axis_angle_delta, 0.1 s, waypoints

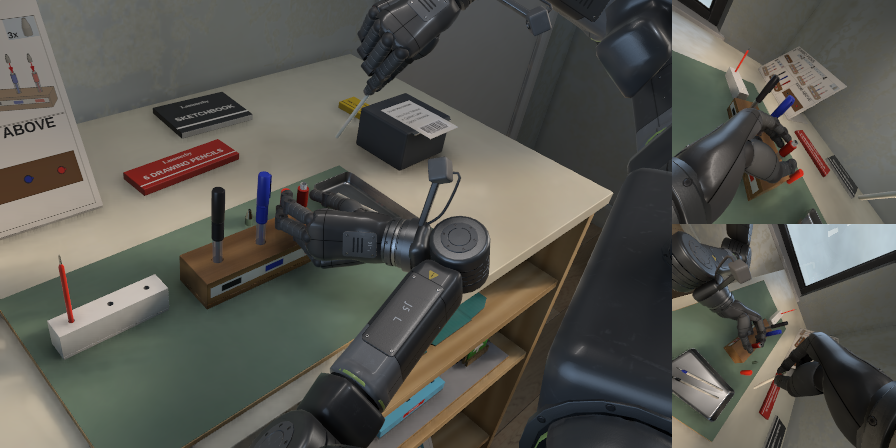R 448 -268 1034, 45 -2 -90, 11 99 3, 0, tips 15 39 125, 16 55 126, 6 44 66, -9 41 60, -21 41 54. L 478 -166 893, 85 -49 -21, -50 -87 0, 25, tips 15 -26 125, 23 -66 125, 6 -67 125, -10 -40 66, -22 -39 60. Base. Camera 136 432 1376, 35 -72 -60, -85 -51 12

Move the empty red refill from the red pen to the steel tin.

right position: -2.4 -3.3 -5.4; rotation: -0.20 -0.97 0.15 18.2; thumb: 0.1 0.8 -0.2; index: 0.1 -0.8 -0.2; middle: 0.0 0.0 0.0; ring: 0.0 0.0 0.0; little: 0.0 0.0 0.0
left position: 0.0 0.1 0.0; rotation: -0.40 0.00 -0.92 0.1; gripper: 2.6; thumb: -0.1 0.0 0.0; index: 0.0 0.0 0.0; middle: 0.0 0.0 0.0; ring: 0.0 0.0 0.0; little: 0.0 0.0 0.0
base: 0.0 0.0 0.0
